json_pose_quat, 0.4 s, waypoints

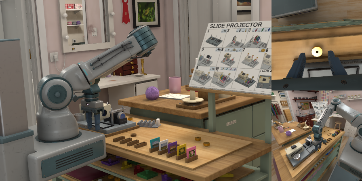R 388 174 54, 0 0 -100, 11 99 0, 46. Base. Camera -792 -1128 505, 74 65 -17, 65 -76 -5
{"arm": {"position": [0.388, 0.174, 0.054], "rotation": [0.001, 0.054, 0.999, 0.001], "gripper": 0.046}, "base": [0.000, 0.000, 0.000]}

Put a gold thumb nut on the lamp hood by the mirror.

{"arm": {"position": [0.389, 0.175, 0.024], "rotation": [0.000, 0.056, 0.998, 0.001]}}
